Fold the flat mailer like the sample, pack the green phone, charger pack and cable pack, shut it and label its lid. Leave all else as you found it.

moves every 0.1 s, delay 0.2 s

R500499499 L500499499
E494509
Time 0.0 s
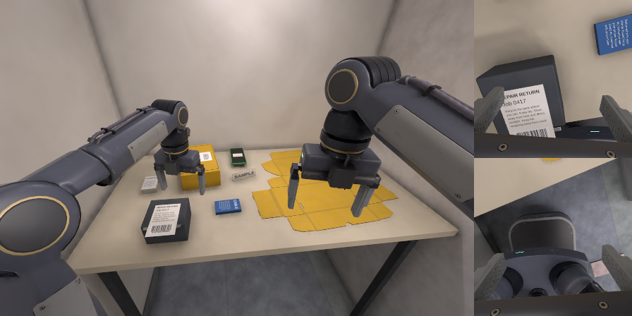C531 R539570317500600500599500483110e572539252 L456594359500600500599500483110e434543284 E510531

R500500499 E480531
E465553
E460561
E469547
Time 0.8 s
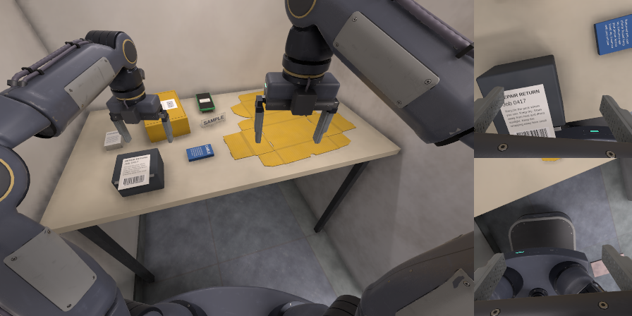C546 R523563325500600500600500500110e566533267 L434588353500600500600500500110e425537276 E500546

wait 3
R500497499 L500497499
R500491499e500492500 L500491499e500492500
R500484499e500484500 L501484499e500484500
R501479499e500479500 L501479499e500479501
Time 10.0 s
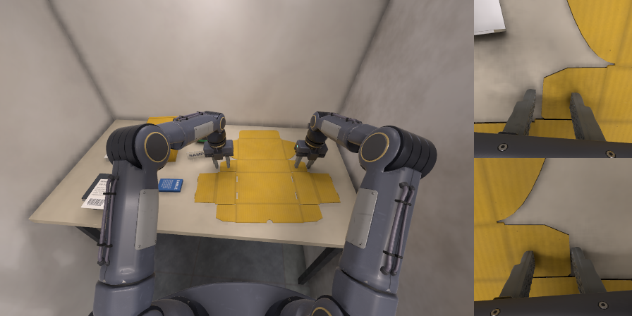C547 R565655385492600500600508500042e572564313 L481654385509600500600491500039e448565318 E500546

R484502499 L498493499
R485501499 L501490499
R488499499 L503489499
R492496499 L503488499
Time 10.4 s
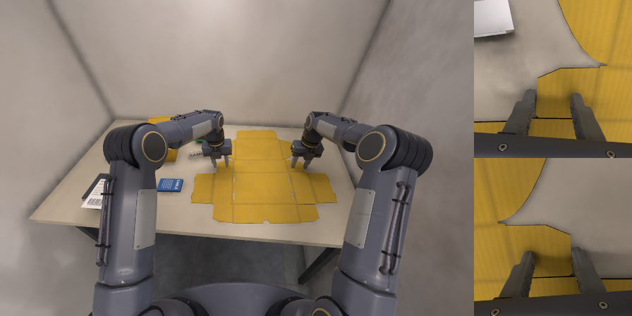C547 R562654385493600500600507500042e570563313 L480653385509600500600491500040e447564317 E500546

R497493499 L504486499
R498489499 L506486499
R497487499 L508486499
R496486499 L509487499
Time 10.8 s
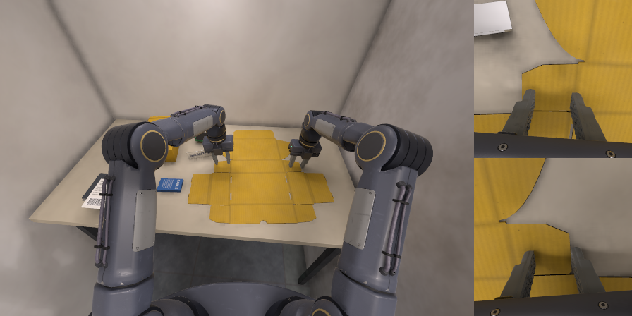C547 R560653384491600500600509500040e570562313 L482647385509600500600491500040e448563316 E500546

R494485499 L511487499
R492485499 L513489499
R489484499 L516490499
R488485500 L517491499
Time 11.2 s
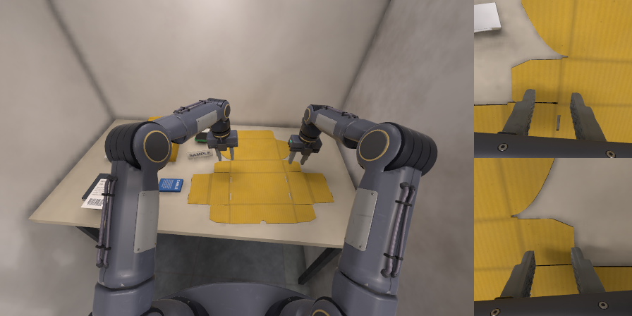C547 R558647384491600500600509500040e569560311 L487642385509600500600491500040e450562315 E500546

R485486499 L520493499500500498500
R482488499 L522497498499500497500
R479490499 L523500499500500494500
R477493499500500501500 L524504499500500491500
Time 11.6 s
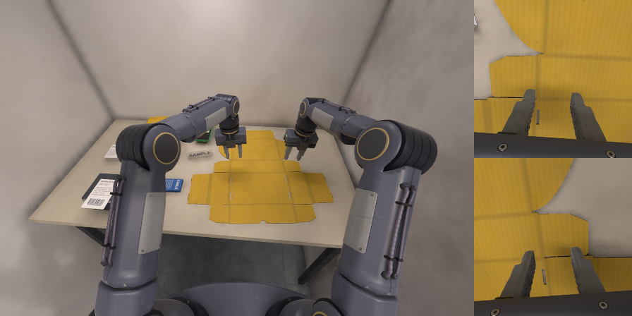C547 R552641384491600500600509500040e566558310 L495639385511599500599489500040e454563315 E500546

R473496499500500504500 L523510499500500488500
R471500499500500507500 L521516499500500485500
R472508499500500512500 L516521499500500484500
R474516499500500516500 L512522499500500485500
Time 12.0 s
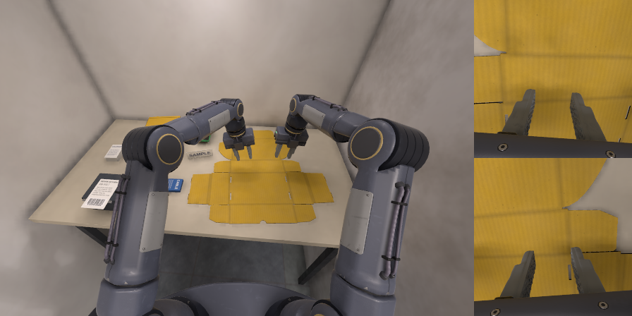C547 R541639385487599500599513500040e563557310 L506642385525597500597475500040e455565317 E500546

R479523500500501518500 L506514499500500490500
R486524500500501517500 L500501499
R494515498501500511500 L492486499501500503500
R500502498501500503500 L484474498501500508500
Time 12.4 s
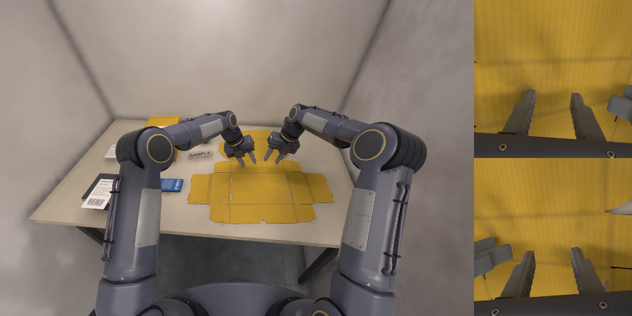C547 R531647385464593500593536499040e567562313 L510650385542591499591458500040e449569320 E500546

R509482499500500496500 L477467497500500511500
R519468499500500490500 L472466496500500513500
R527461498500500486500 L470471489500500512500
R532462493500500485500 L470477481500500510500
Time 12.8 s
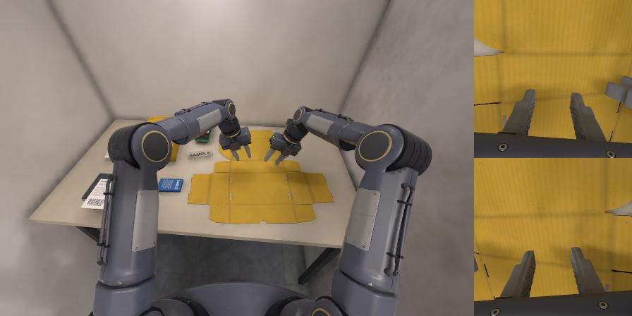C547 R533644384462593500593538499040e570563313 L502638384530595500595470500040e449564317 E500546

R534470481500500487500 L471483472500500507500
R533481468500500491500 L473489465500500505500
R529489460500500494500 L477493461500500504500
R526493456499500496500 L480496459500500504500
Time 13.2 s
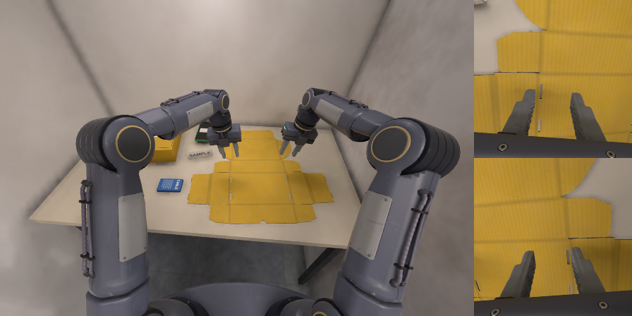C547 R547630379481598501598519499040e568554305 L489629375518598500598482500040e446553308 E500546

R520497452499500497500 L484499457499500503500
R515500449500500497500 L486501454499500502500
R511501448 L488501454500500502500
R510502447499499498500 L489502452
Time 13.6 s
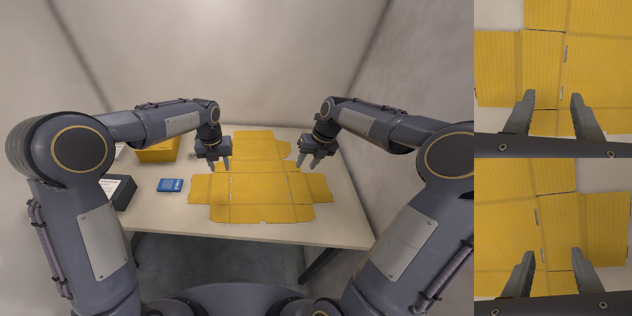C547 R558628359487599500599513499040e573543288 L481628357513599500599487500040e439543294 E500546

R510502448499499498500 L491502453500500502500
R509502451500500498500 L491502457
R505501469 L494501473
R501500489
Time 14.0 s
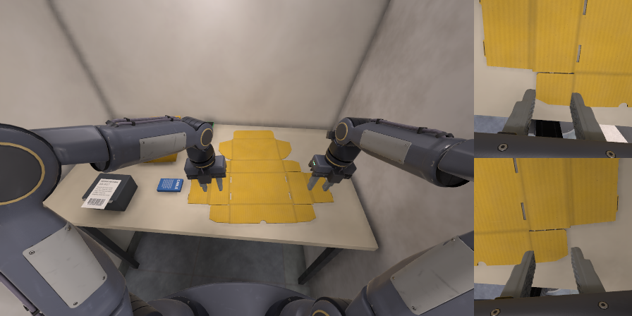C547 R562629337490599500599510500040e576537269 L477629336510600501600490500040e433536280 E500546

hold
hold
hold
hold
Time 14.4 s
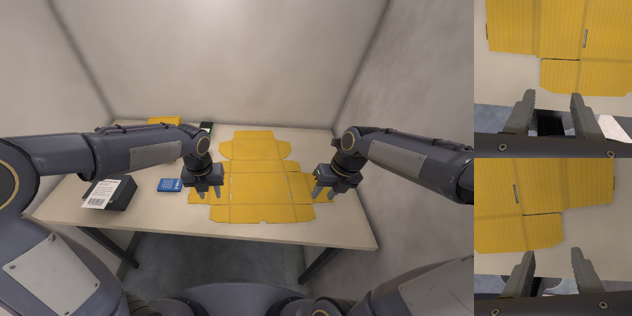C547 R563630332491600500600509500040e577535262 L476630332510600500600490500040e431535275 E500546

L500499498
R500499499
hold
L500499499
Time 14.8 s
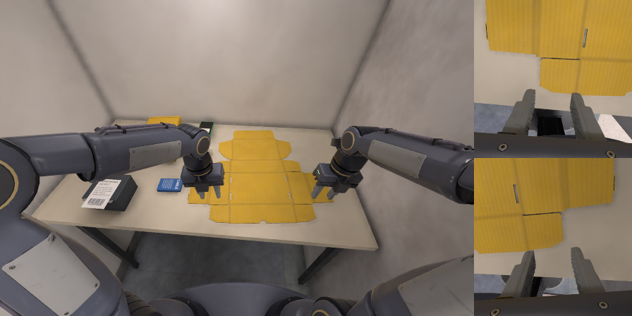C547 R563630332491600500600509500040e577535262 L476630332510600500600490500040e430535275 E500546

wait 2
R498518499 L499518498
R497537500500499500500 L499538496500499500500
R496545500 L499546496
R496543500500499500500 L500543497500499500500
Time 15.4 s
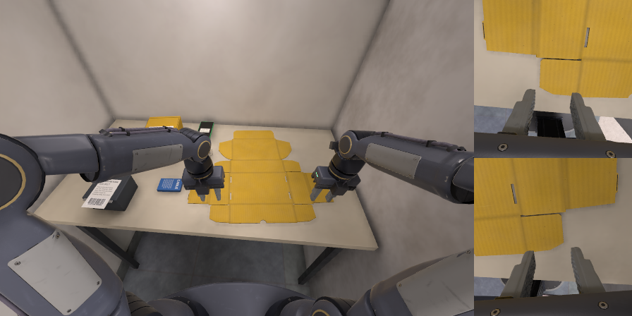C547 R563635332490600500600510500040e577535264 L476635332510600500600490500040e431535277 E500546

R497536499 L501535497
R497527499 L501527497
R496513498 L503514498
R495503499 L504504499
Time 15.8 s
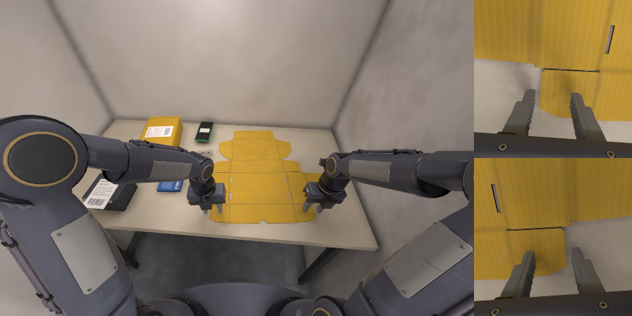C547 R562653332490600500600510501040e577539276 L476653330510600500600490502040e436539286 E500546

R493502499 L507502499
R491501499 L509501499
R492499499 L508499499
R495496499 L505496500
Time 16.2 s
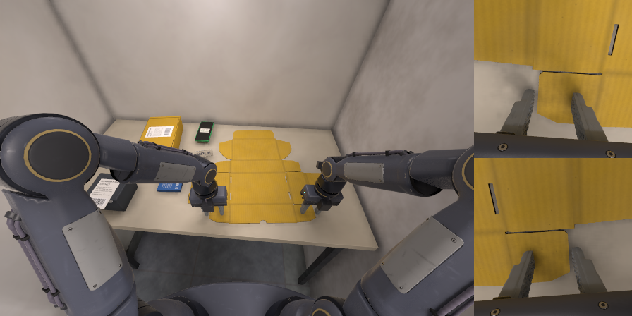C547 R560655332492600500600508501042e576540279 L478655331508600500600492502041e438540289 E500546

R495492499 L505492499
R494489499 L505489499
R493487499 L507487499
R491486499 L508485500
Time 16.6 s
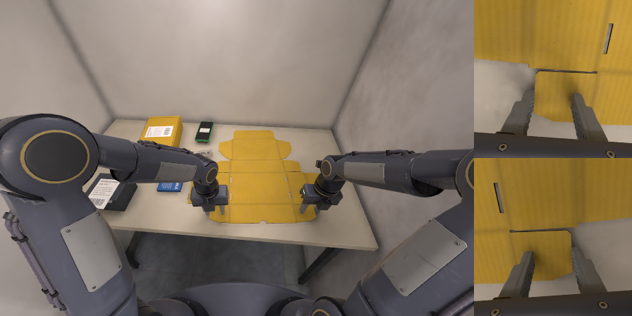C547 R560653332492600500600508501043e576539278 L478653330508600500600492502042e438539288 E500546

R489484499 L511483500
R487484499 L513484500
R485485499500499502500 L515484500
R483486499 L517486500
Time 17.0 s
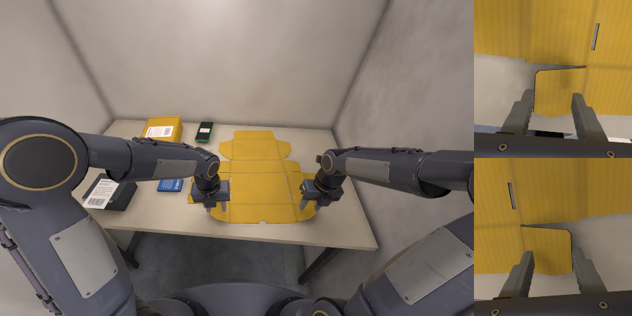C547 R558647332492600500600508501043e576538274 L480647331508600500600492502043e437538285 E500546

R480488499 L521487500
R477490499 L524489500
R474493499 L526493500
R472497499 L527497500
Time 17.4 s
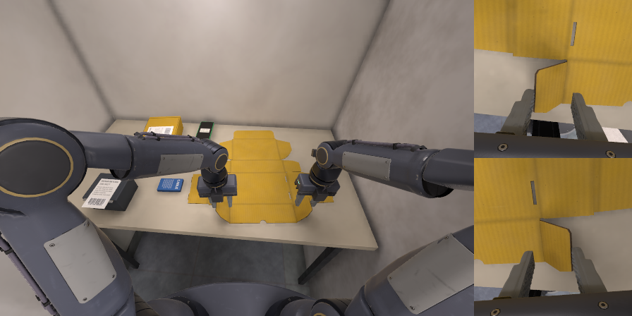C547 R552640332492600500600508501042e575536271 L486640331507600500600493502042e438537284 E500546

R470501499500499506500 L530501500500500494500
R469506499500500510500 L530506500500500490500
R470514499500500514500 L529515500500501486500e497508515
R473523499499500518500 L526523500500501483500
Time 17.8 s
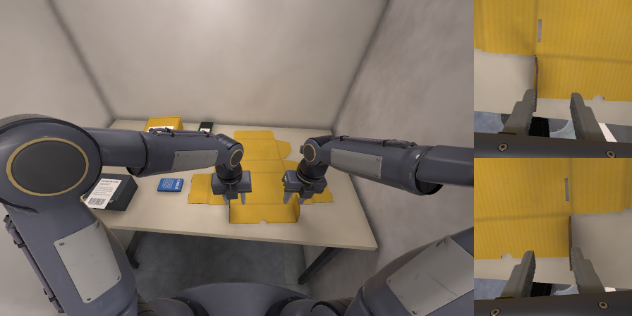C547 R541637332488599500599512502040e573536272 L498637331512599500599488502039e443537285 E500546

R480529500499500519500 L519529500500500481500
R485524499501500518500 L515523499501500482500
R492514498501500511500 L508514499501500488500
R499501498 L501501499500500496500
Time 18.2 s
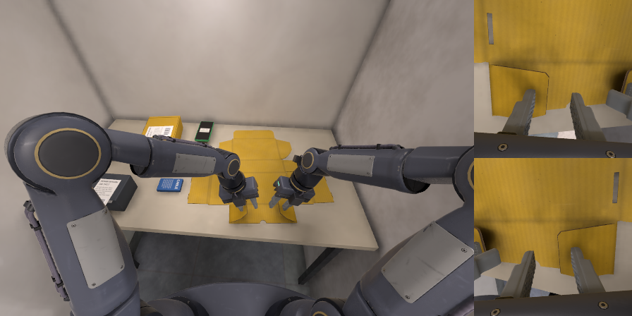C547 R530647332464593499593536501040e574539278 L508647331536593500593464502040e440541292 E500546

R509483499500500496500 L490483499500500504500
R519468500500500491500 L479468499500500510500
R527461500500499486500 L471460500500500514500
R533462505500500484500 L467462503500500515500
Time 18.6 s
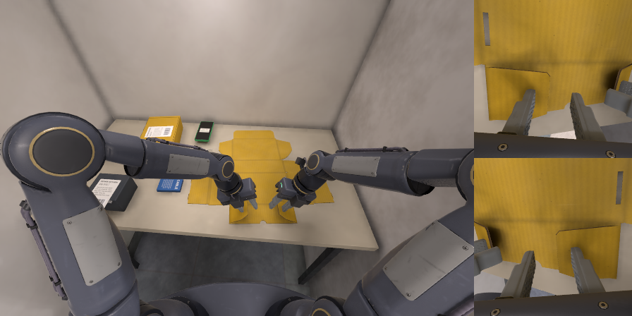C547 R532644331462593499593538501040e576540278 L506644331538593500593462502040e437542293 E500546

R534470518500500487500 L465471517500500513500
R532482530500500492500 L466482530500500509500
R529491540500500494500 L469490539500500506500
R526494544500500495500 L472493544500500505500
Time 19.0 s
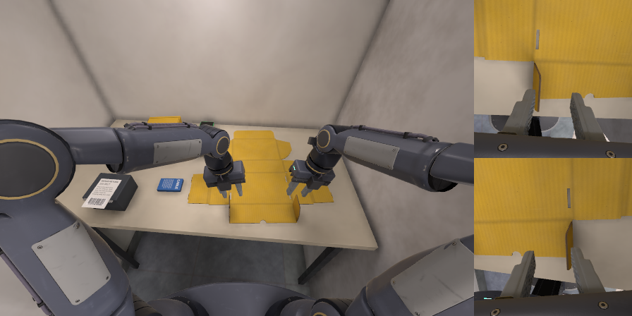C547 R546630337481598500598519502040e575536270 L492630336519598501598481502040e435537283 E500546

R520497546500500496500 L478497546500500504500
R515500549e499519541 L483500549
R511502550501500498500e499522542 L487502549500500502500
R510502551501500498500 L488502550
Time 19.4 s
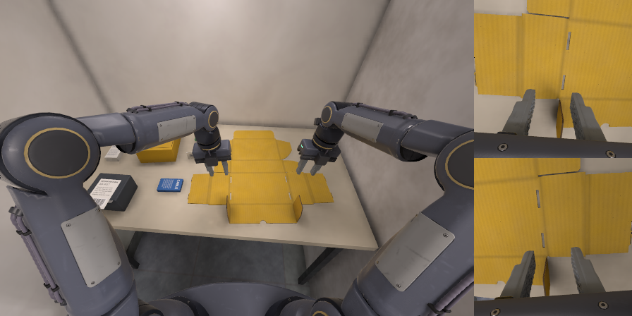C547 R556628357487599499599513502040e574541283 L481628356513599500599487502040e436541291 E500546

R509503551501500498500 L489503550501500502500
R508503547501500498500 L489503546
R505501529 L493501529501500501500
R502499508 L497500509
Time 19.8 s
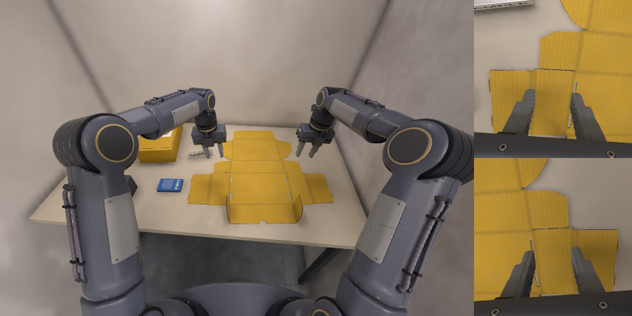C547 R561629380490599499599510502040e572552301 L476629378510599500599490502040e441551305 E500546

hold
hold
R499519500 L501519499
R498538500 L502538499
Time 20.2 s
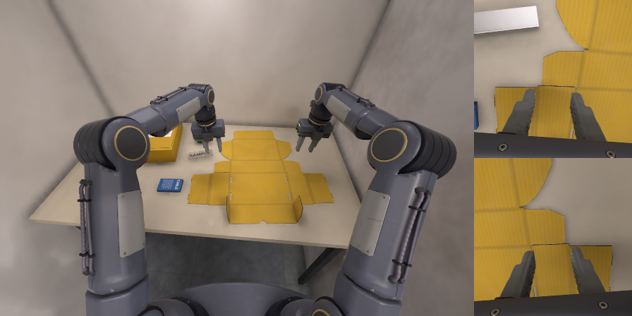C547 R562629385490600500600510502040e571557307 L474630383510600500600490502040e442556310 E500546

R498546500 L502546500
R498542499 L501541499
R497536498 L501536498
R497527498 L502527499
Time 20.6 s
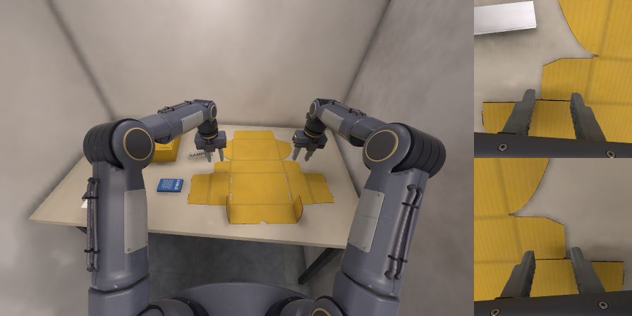C547 R561645385490600500600510502040e571560310 L475645383510600500600490502040e443559313 E500546

R496514499 L504515499
R495503499 L505504499
R492502499 L507502499
R491501499 L508501499
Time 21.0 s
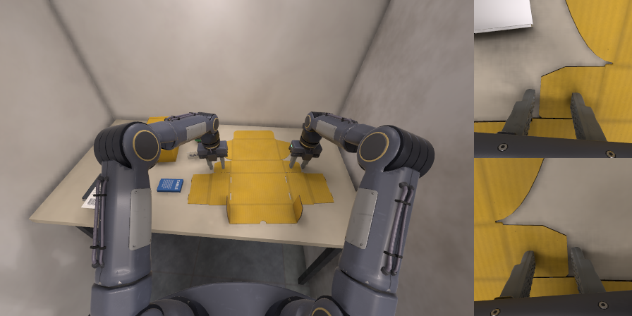C547 R560655385491600500600509502041e571564313 L476655383509600501600491502041e444563317 E500546

R492499499 L507499499
R494496499 L505496499
R494492499 L505492499
R494488499 L506489499
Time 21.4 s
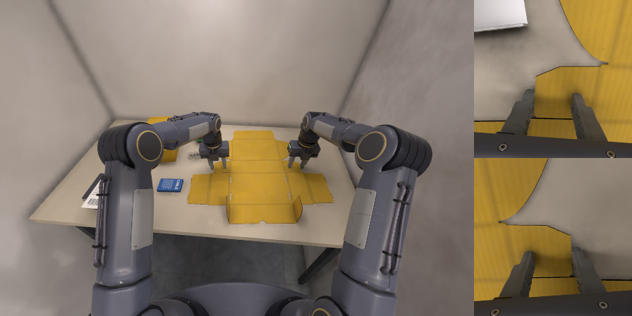C547 R559654385492600500600508502042e570563313 L477654383508600500600492502042e445564317 E500546

R492486499 L507486499
R491485499 L508485498
R489484499 L511484498
R486484499 L513483499
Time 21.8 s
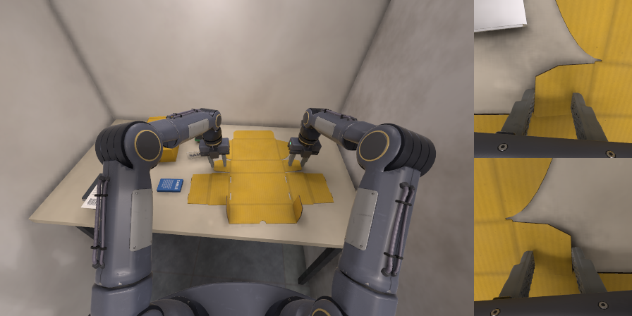C547 R558650385492600500600508502042e570562312 L478650383508600500600492502042e445562316 E500546

R484485499 L516484499
R481485499 L518485499
R478487499 L521487499
R476490499 L523490499
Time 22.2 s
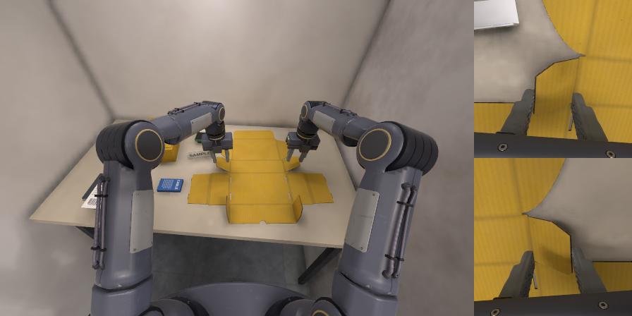C547 R555643385492600500600508501042e568559311 L481643384508600500600492502042e447561315 E500546

R474493499 L526493499
R472497499 L527497499
R469501499499500505500 L530501499500500495500
R468506499499500509500 L531506499500500491500
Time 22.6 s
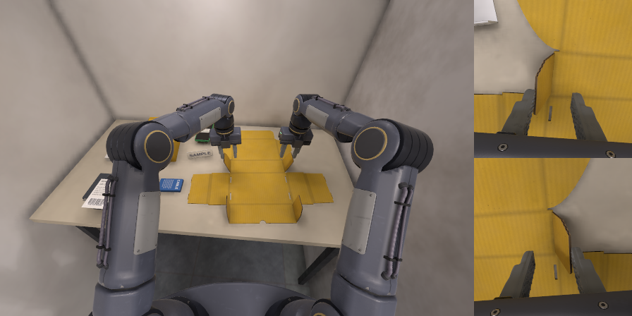C547 R546638385492600501600508502041e565557311 L490638384508600501600492502041e452561315 E500546

R470514499500499514500 L530515499499500486500
R474522499500500518500 L526523499499500482500
R480528499499500519500 L518529499500500481500
R484523498500500518500 L514523499501500482500
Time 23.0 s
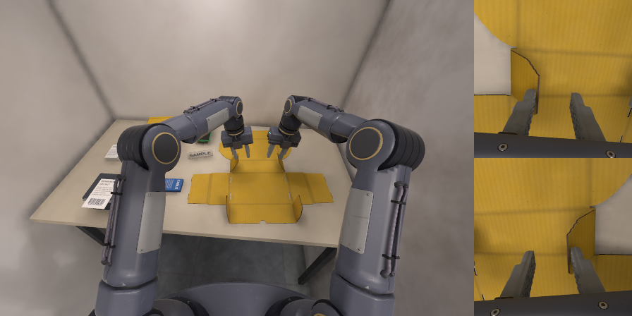C547 R533641385477597500597523502040e563559312 L503641384523597500597477502040e454563317 E500546

R492513498501500511500 L507513498501500489500
R499501498 L501501498
R509484499500500496500 L491483499500500504500
R519470499500500491500 L481470499500500509500
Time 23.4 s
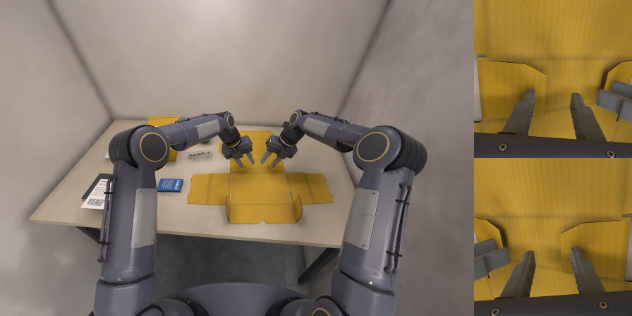C547 R528649384458591499591542502040e570565314 L508649383542591501591458502040e446568319 E500546

R526462499500500487500 L473462498500500513500
R530463497500500486500 L468464496500500514500e503486489
R536471492500500488500 L463471491500500512500e493485487
R540480485500500491540 L459480484500500509540e485481484
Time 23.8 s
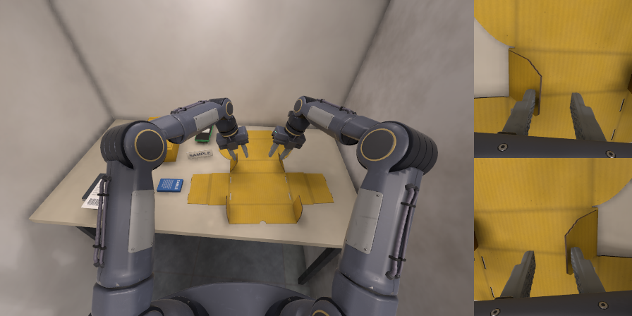C547 R537636384472596499596528502040e568559311 L499636383528596501596472502040e448562315 E500546

R542488479500500493540 L458488478500500507540
R542493474500500494540 L458493474500500506540
R537499469500500495540 L463499469499500505540
R535504465500500494540 L465504464499500506540
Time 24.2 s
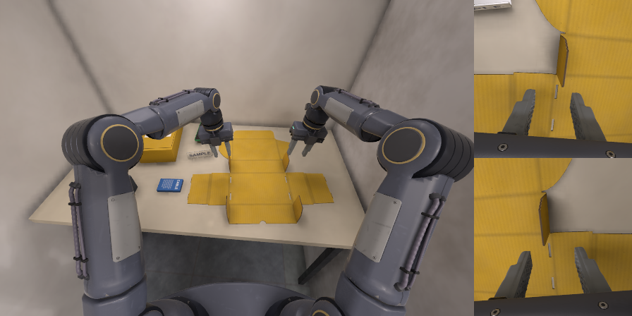C547 R555629377485599500599515502056e571552302 L481629376516599501599484502040e441553307 E500546

R532508463500500494533 L468507461500500506540
R529508464500500495500 L472508463500500505538
R518505476500500497500 L482505477
L494501493
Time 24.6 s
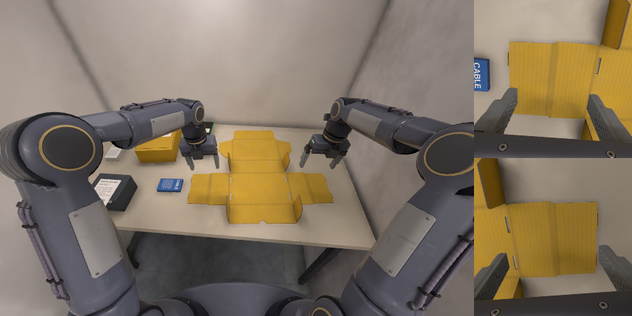C547 R571631362493600500600507502109e576545290 L466631360507600501600493502080e433544295 E500546

hold
L500500499
L500499498500500501500
L500499499
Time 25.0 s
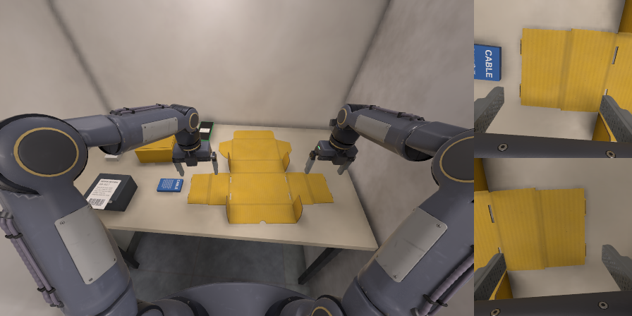C547 R573632359494600500600506502110e577543286 L463632357506600500600494502110e431542290 E500546

hold
hold
hold
R500517499 L500517499
R500534499 L500534499
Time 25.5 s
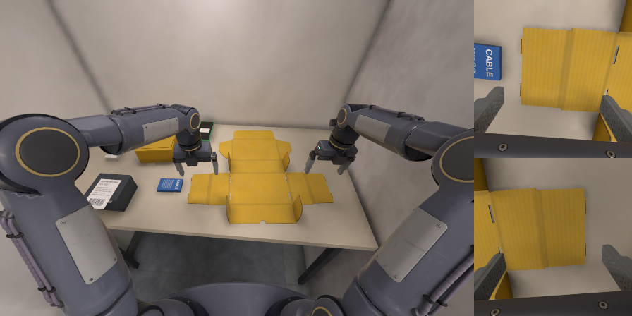C547 R573632359494600500600506502110e577543286 L463632356505600500600495502110e431542290 E500546

R500541500 L500541500
R500539499 L500539499
R499532498 L500532498
R499524499 L500524498
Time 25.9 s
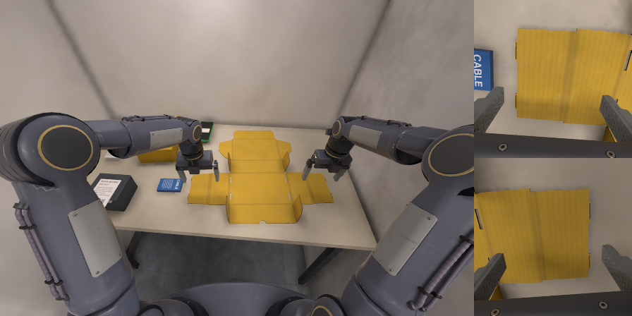C547 R573644359494600500600506502110e578546291 L464644357505600500600495502110e432545296 E500546

R497511499 L502512499
R495502499 L504503500
R493501499 L507501500
R491500499 L509500500
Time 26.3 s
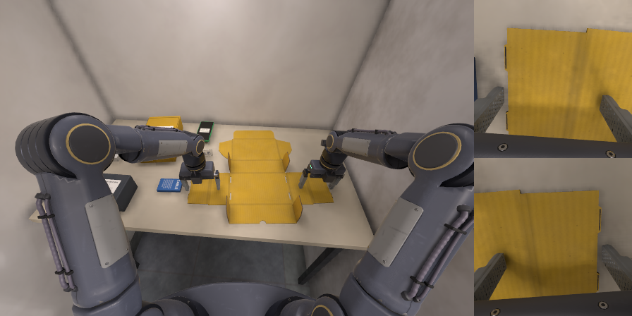C547 R573654359495600500600505502110e578549295 L464654356504600500600496502110e434548300 E500546

R493498499500500501500 L507498499
R494495499 L505494499
R493491499 L505491499
R493489499 L506489499
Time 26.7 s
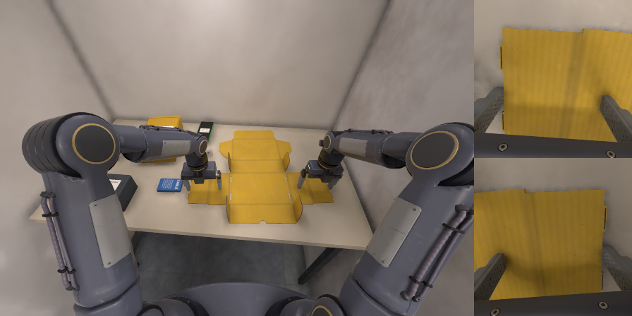C547 R572654359496600500600504501110e577549295 L465655357503600500600497503110e435548301 E500546

R492487499 L507487499
R490486500 L509485499
R488484500 L511484499
R487484500500499503500 L512484499500501497500
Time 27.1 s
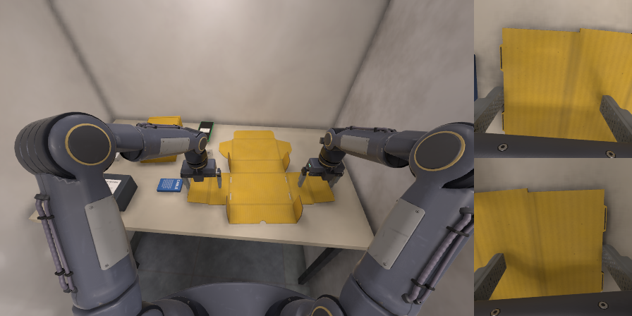C547 R572651358497600500600503501110e577548293 L465651356503600500600497502110e435547299 E500546

R485484499500499504500 L515484500500501495500
R482484499500500505500 L517484500500500494500
R480486499500500505500 L520485499
R478488499500499505500 L522487499501501495500
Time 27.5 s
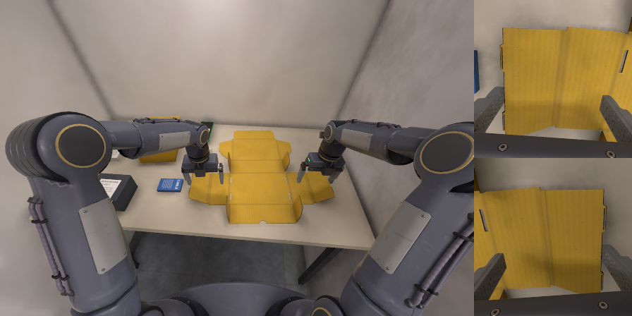C547 R569644359496600500600504501110e576546291 L468644357504600500600496502110e435545297 E500546

R475490499 L524490499
R473492499 L526493499
R471496499 L528496500
R471500499500499504500 L529500500
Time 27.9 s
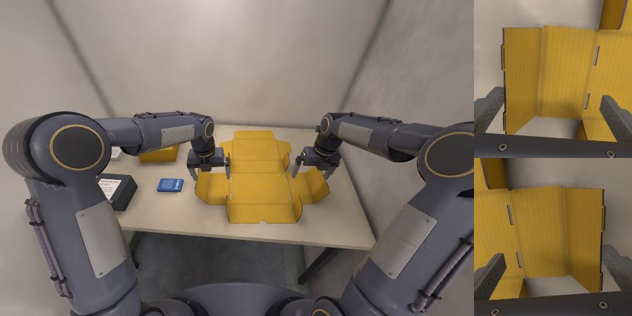C547 R562638359493600500600507501110e574544289 L475638357507600501600493502110e437544296 E500546

R469505499500499505500 L531505500500500495500
R469511499500500507500 L531511500500500493500
R472518499500500508500 L527518500500501492500
R477522499500500507500 L522523500500501493500
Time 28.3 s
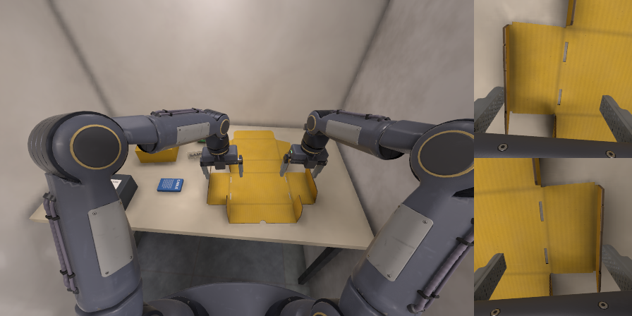C547 R550636359491600500600509502110e571543290 L487636358509600500600491502110e442545299 E500546

R485515499500500505500 L514515499500500495500
R496501498 L503500498501500497500
R511486498500499503500 L489486498501500497500
R523475499500499504500 L476476498500500496500
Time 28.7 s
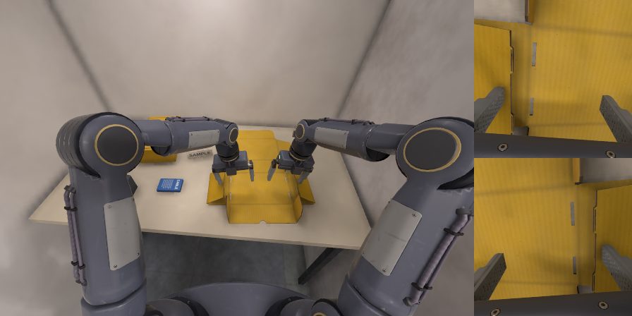C547 R541644358483599499599517501110e570545293 L496644357516599500599484502110e445548302 E500546

R529470499 L470470499
R532471499 L467470499
R538482500500500497500 L462482499500500502500
R541495500500500495500 L458495499500500505500
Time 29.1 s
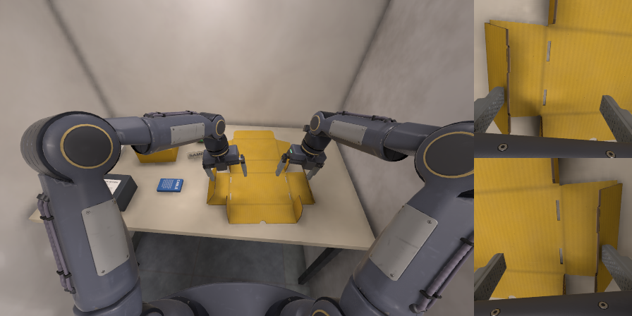C547 R549635358479598500598521502110e575544288 L488635357520598500598480502110e437545297 E500546

R526501500500500496500 L472501499500500504500
hold
R501499499 L499500499500500501500
L500500499
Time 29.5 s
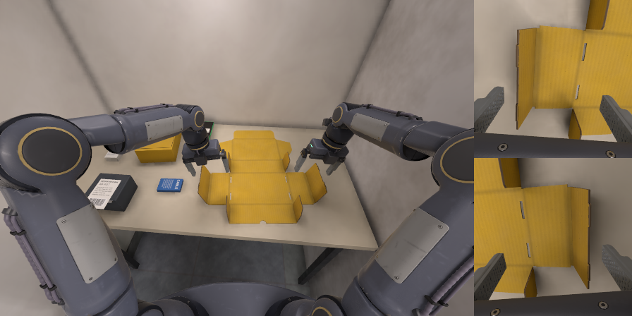C547 R564631358484599500599516502110e577543286 L473631357516599500599484502110e431542291 E500546

R499502499500500501500 L501502499500500499500
R493514499500500506500 L506514499500500494500
R487527499500500512500e513512511 L511527499500500488500
R484534499500500514500 L515534500500500485500
